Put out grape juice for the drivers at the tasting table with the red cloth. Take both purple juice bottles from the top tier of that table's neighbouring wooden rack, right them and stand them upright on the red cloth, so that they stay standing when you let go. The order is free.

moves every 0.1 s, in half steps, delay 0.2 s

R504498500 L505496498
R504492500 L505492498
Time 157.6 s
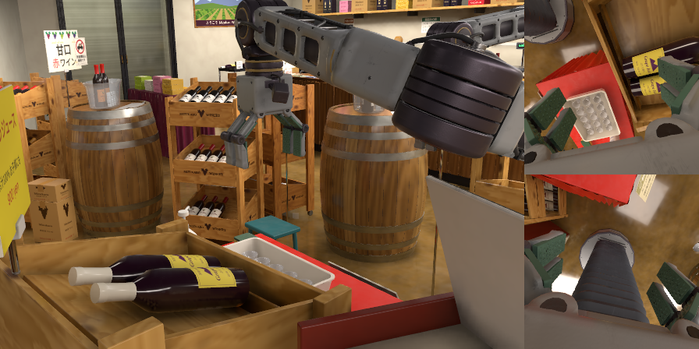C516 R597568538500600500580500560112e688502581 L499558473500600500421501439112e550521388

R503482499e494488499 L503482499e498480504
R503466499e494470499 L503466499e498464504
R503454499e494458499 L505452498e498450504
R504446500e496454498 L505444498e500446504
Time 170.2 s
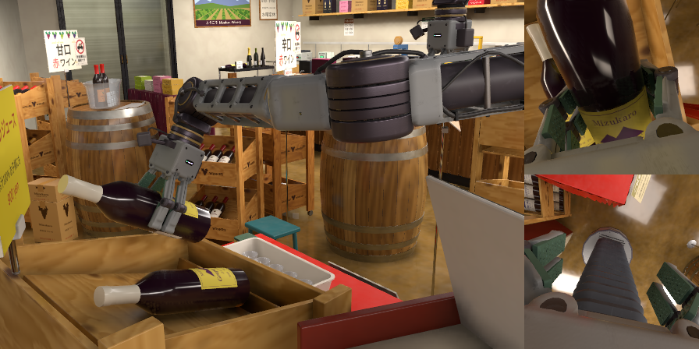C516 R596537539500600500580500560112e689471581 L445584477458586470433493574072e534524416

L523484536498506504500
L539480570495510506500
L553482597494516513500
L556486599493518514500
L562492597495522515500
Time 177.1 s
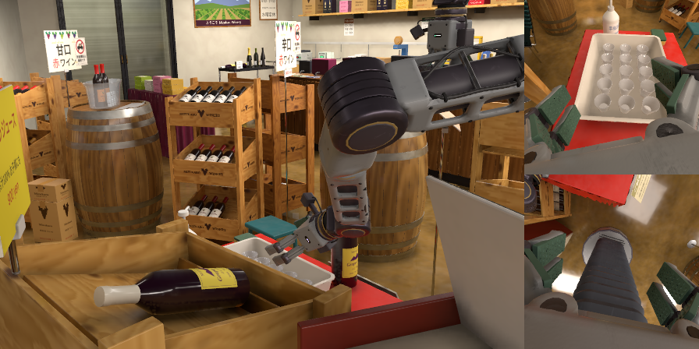C516 R597537538500600500580500560112e688471581 L506623538445556562559474576102e532524423

L435434455486472484500
L436434449487470485500e506478470
L439436443486468487500e504488473
L441442438486466487500e506486483
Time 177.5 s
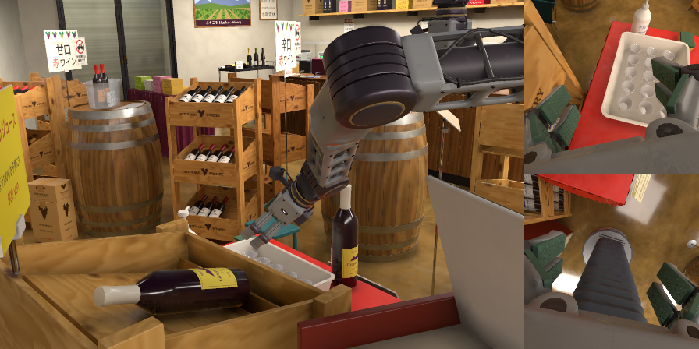C516 R597537539500600500580500560112e688471581 L492608529443568546540475588102e534517415

L445446435488464488500e504482491
L451452432487464489500
L453458428486464491500
L456458425489464490500
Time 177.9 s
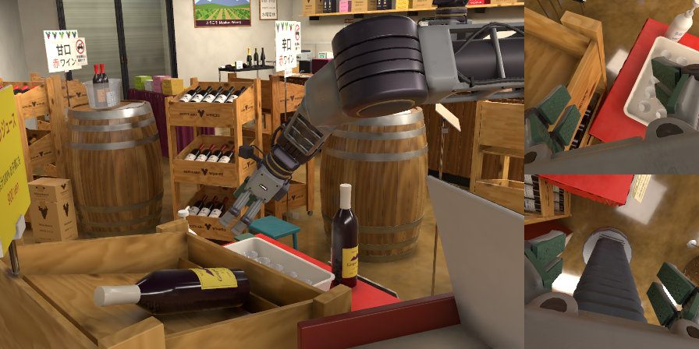C516 R597537538500600500580500560112e688472581 L479597516441577525515480597102e535514409

L461464421489464490500
L464468418488464492500
L466470414488462492500
L468472411491462491500
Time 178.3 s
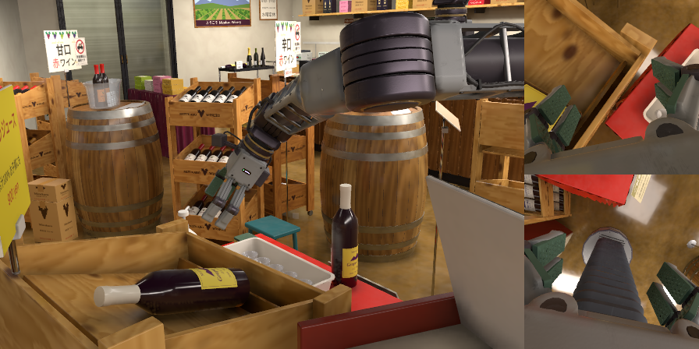C516 R597537539500600500580500560112e688471581 L470589500444583504489487599102e536513405

L470472407493462492500
L475474405493462492500e504494491
L478476403493462492500e505492489
L478478400495462493500
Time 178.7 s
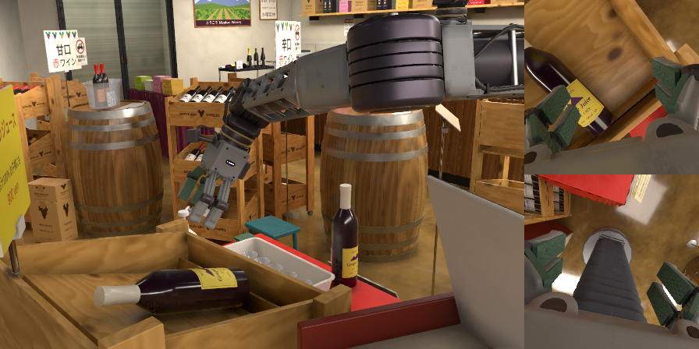C516 R597537539500600500580500560112e688471581 L463584481451586486463494593102e538513401

L482482404497466492500
L487484413499470493500
L493488437497478496500
L500492469498490499500
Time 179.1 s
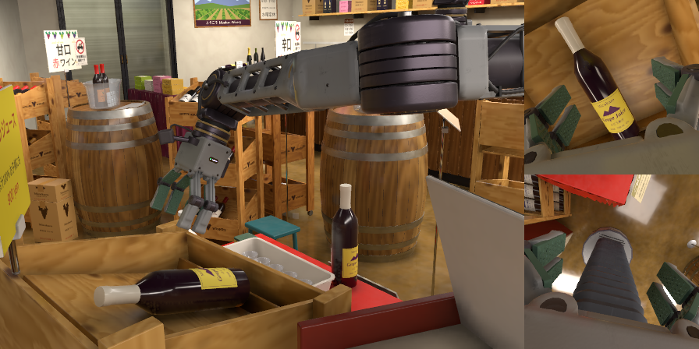C516 R597537538500600500580500560112e688471581 L458580461462589473440499580102e541514396

L503494495
hold
hold
hold
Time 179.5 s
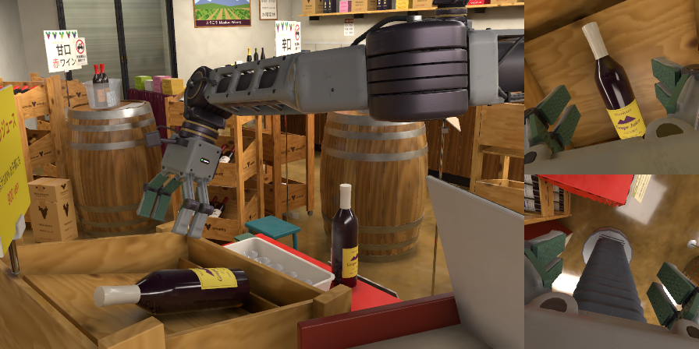C516 R597537538500600500580500560112e689471581 L457580455466589470435500576102e541514395

hold
L502498496
hold
hold
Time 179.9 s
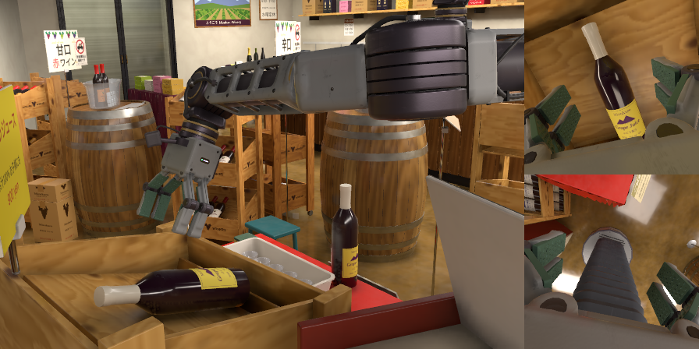C516 R597537538500600500580500560112e688471581 L457580454465589469435501576102e541514395

hold
L515522510504496495497
L528548520510492489500
L532568522513490486500
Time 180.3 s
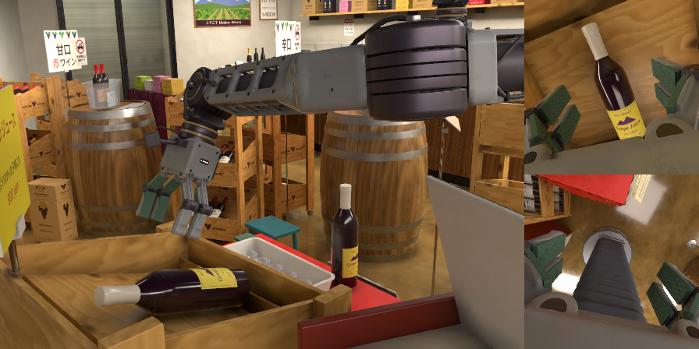C516 R597537538500600500580500560112e688471581 L458582455467590470434500575102e541514395

L531576519512492488500
L524582514512494490500
L516580508508494493500
L509572500506496496500
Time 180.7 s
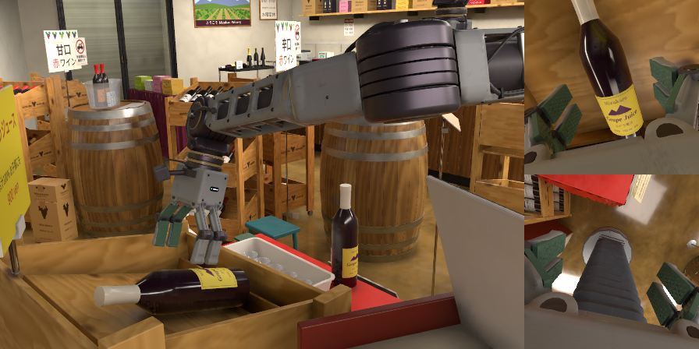C516 R597537539500600500580500560112e688471581 L463599460477594476429501570099e539516399

L504560497e488504525
L501544494503500499500e489500523
L498528495e495504520
L500514496
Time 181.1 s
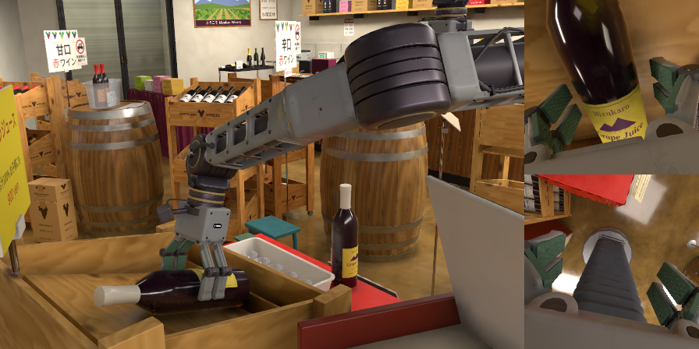C516 R597537538500600500580500560112e688471581 L463613459480595478428500569099e537517403

hold
hold
L504494500500500500460
L504494500500500500460
L503496499500500500460
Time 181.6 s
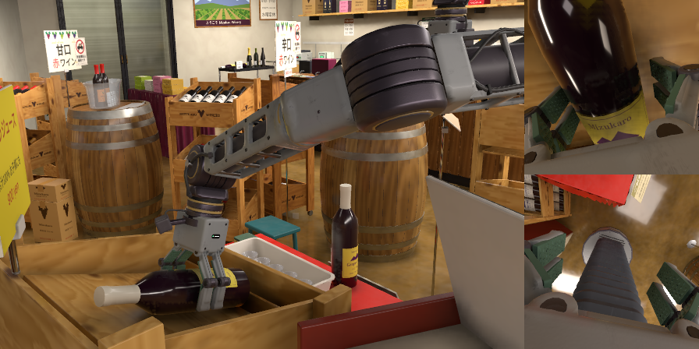C516 R597537538500600500580500560112e689471581 L463616459480596479428500569099e537517403

L503496499500500500460
L503496499500500500460
L503496499502500501490
L503492499501500503490
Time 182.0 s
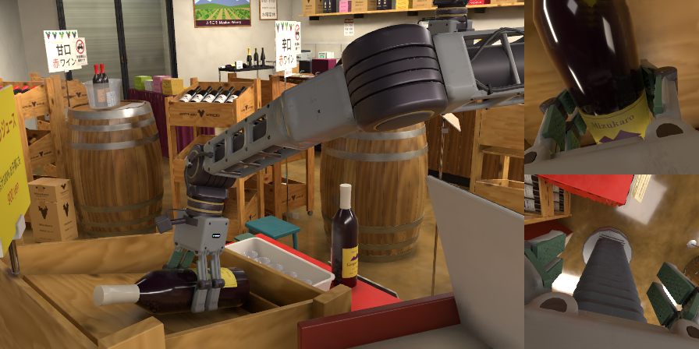C516 R597537538500600500580500560112e688471581 L463615459480596478428501569072e537517403

L499478497499500502490
L496456494
L498426495497500505500
L502398496495500506500
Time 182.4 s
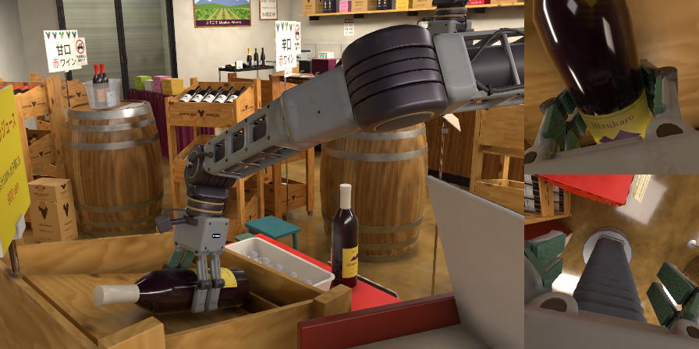C516 R596537539500600500580500560112e689471581 L462614458480595478428501569072e538517402

L504390500491500509500
L505394503488500512500
L506408505488498512500
L505418507488498512500
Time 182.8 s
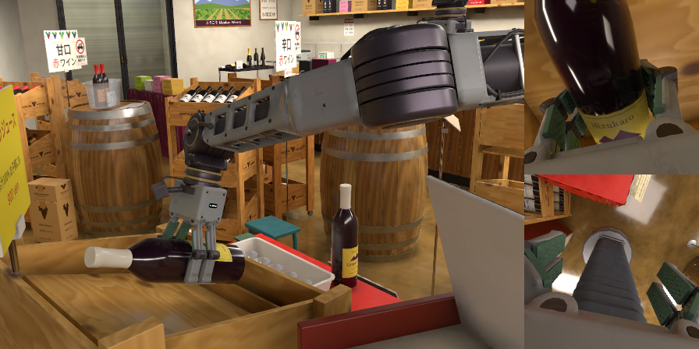C516 R597537538500600500580500560112e689471581 L462596457474593473428500569072e540516397

L505448504492500507500
hold
L504488500
hold
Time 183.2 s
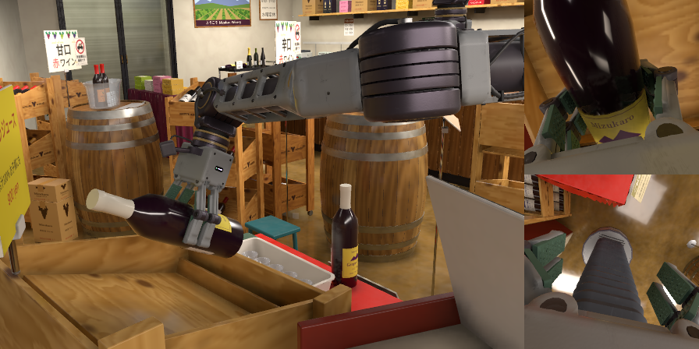C516 R596537539500600500580500560112e689471581 L462584458468589467428500569072e540515396

hold
hold
L508486502
L507486504
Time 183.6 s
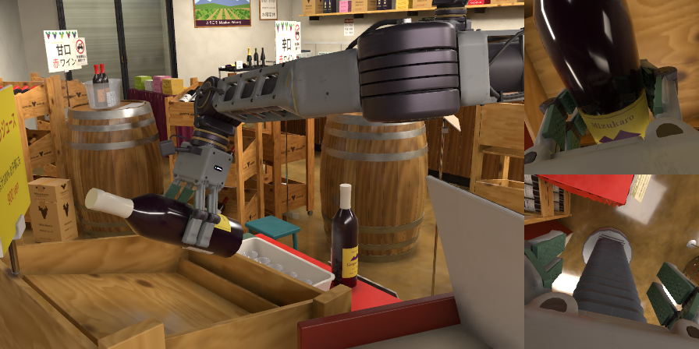C516 R596537538500600500580500560112e689471581 L462584458468589467428500569072e540515396

hold
L506488501
hold
hold
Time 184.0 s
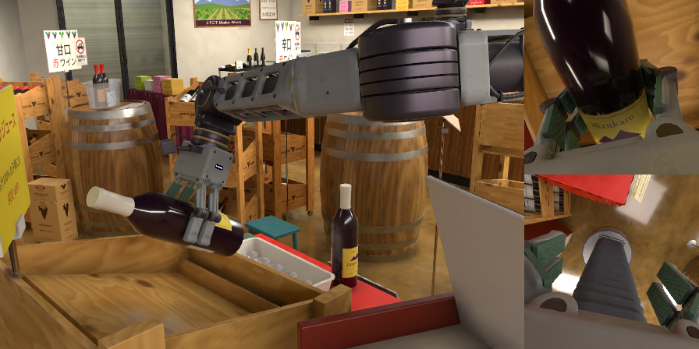C516 R596537538500600500580500560112e689471581 L462584458468589467428500569072e540515397

L513482537496508503500
L519478576492516507500e477482556
L529476605490522511500e474480567
L536478609492526512500e478484563
L544486606496530513500e484490552
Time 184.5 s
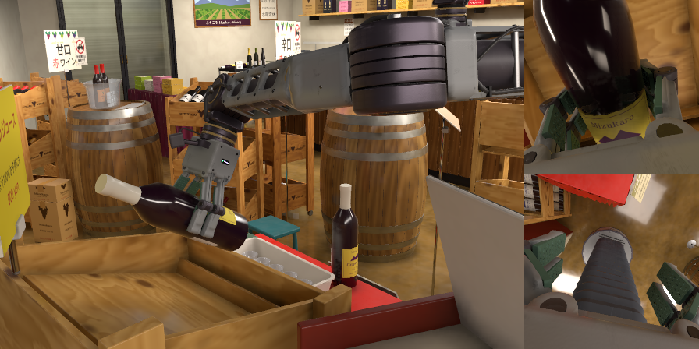C516 R596537538500600500580500560112e689471581 L465582471461585466435501576072e537512404

L548494597498532517500e487490549
L555502587500534518500
L560508578502534519500
L562510573505534518500
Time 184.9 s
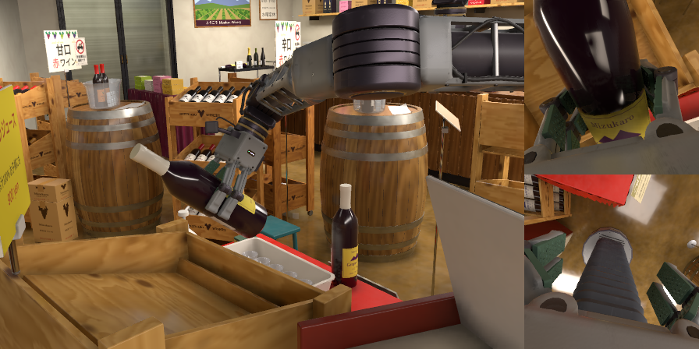C516 R597538539500600500580500560112e689472581 L474583493444579474455496589072e534511413

L563518566505534518500
L566526561505534518500
L568532557507534517500e495506529
L568536557506534519500
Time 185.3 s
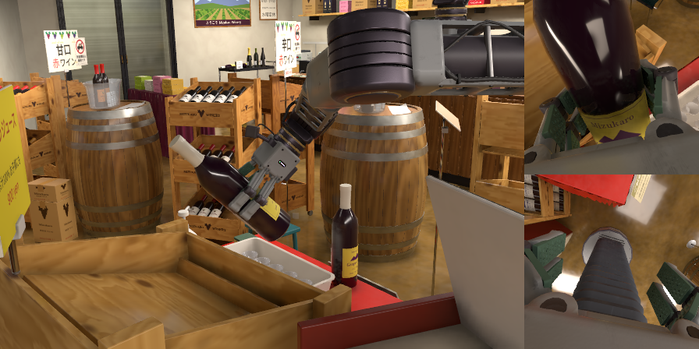C516 R597537538500600500580500560112e689472581 L487589508429570493479489597072e533512417

L566538557506532521500
L569544558506532521500
L569548558506532521500
L570550561505530522500
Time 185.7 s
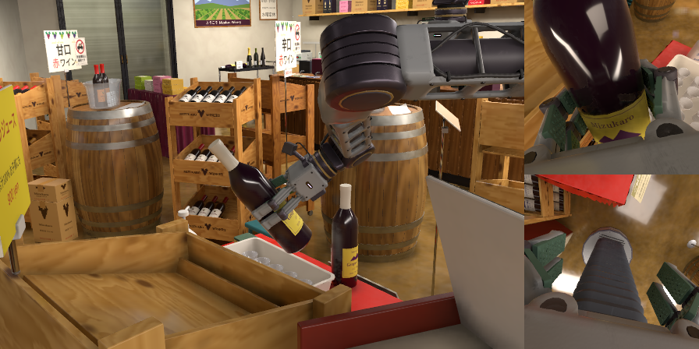C516 R597537539500600500580500560112e689472581 L502601522419556517509483598072e532515426

L572550562503528526500e502532592
L577548562501526525500
L580544564503524526500
L584540561503520526500
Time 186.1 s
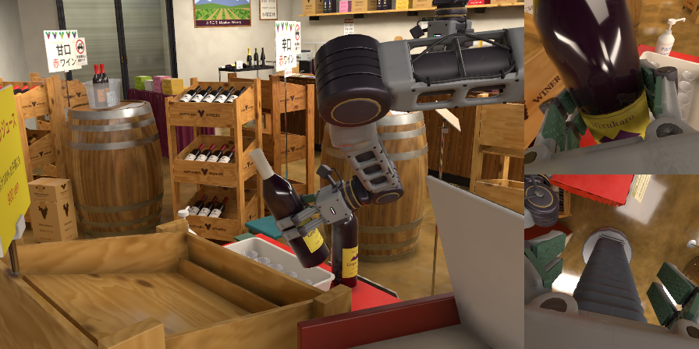C516 R596537539500600500580500560112e688471581 L515612534415542533529484594072e532523445

L589534559501518525500e535556602
L589526559502514523500e540562586
L592524558502512523500e544586559
L595524555500510522500e550602538
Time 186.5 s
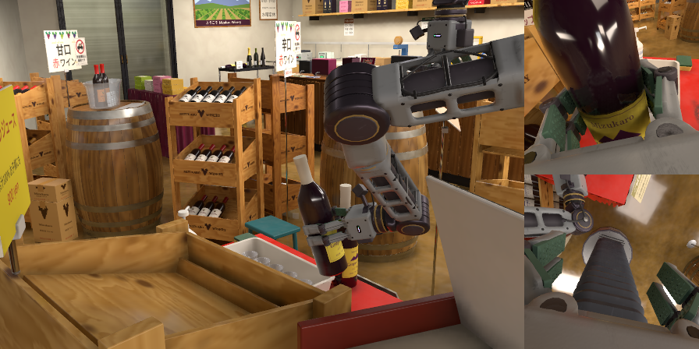C516 R597537539500600500580500560112e688471581 L535622550414522546545490589072e539536465

L593528552501510521500e559594540
L587538549502508519500
L579552543500506518500
L558570531500504513500
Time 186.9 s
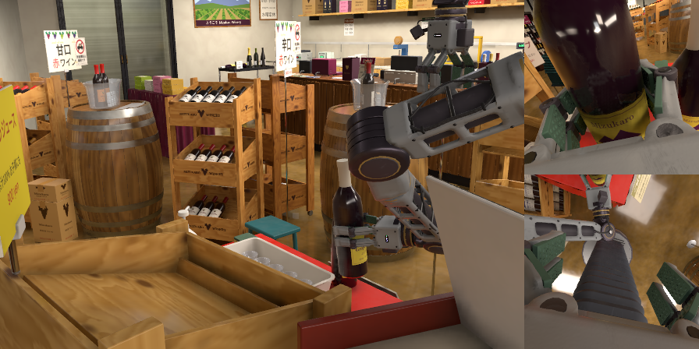C516 R597537538500600500580500560112e688471581 L552629560414509551551496586072e552556475

L535580519501504507500
L517578506e558562504
L505564498e545554491
L501548494e534536494
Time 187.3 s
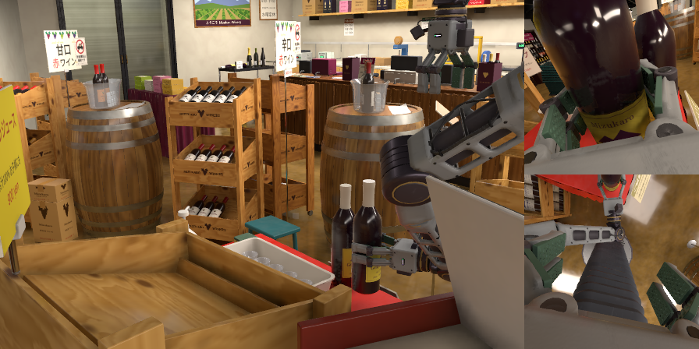C516 R597537539500600500580500560112e688471581 L561646566415502553553499585072e568570481

L500528496
L499510497
hold
hold
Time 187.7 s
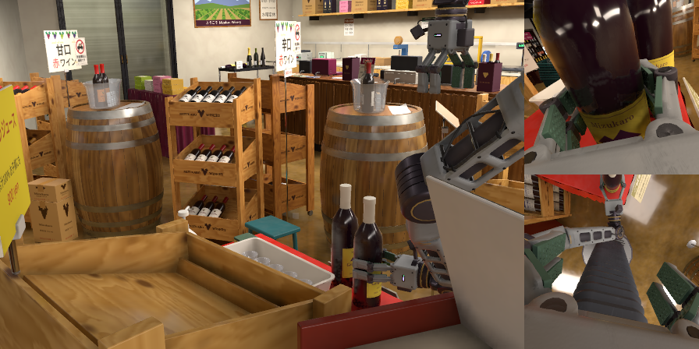C516 R597537538500600500580500560112e688471581 L561653566415503553553499585072e573575481

L500504496500500500500
L500508496500500500530
hold
hold
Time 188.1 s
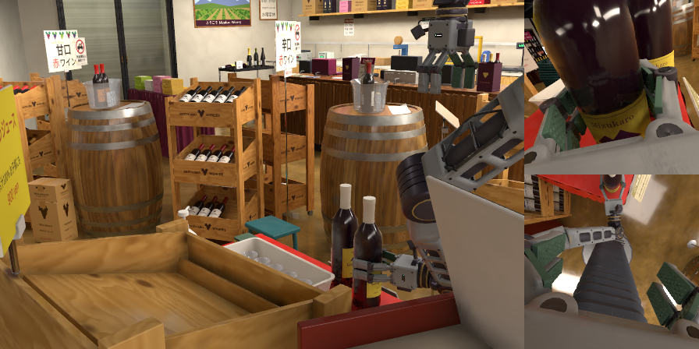C516 R597537539500600500580500560112e688471581 L561654565415504553553500585080e573575481

hold
hold
hold
L504496495
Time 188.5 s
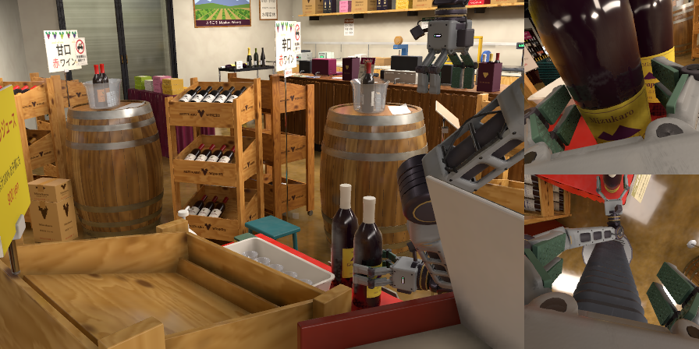C516 R597537539500600500580500560112e688471581 L561655565415503553553499585102e573576481

L521496484500506500500
L541494471500512500500
L560492458499518502500e480508468
L573486455499520502500e480516455
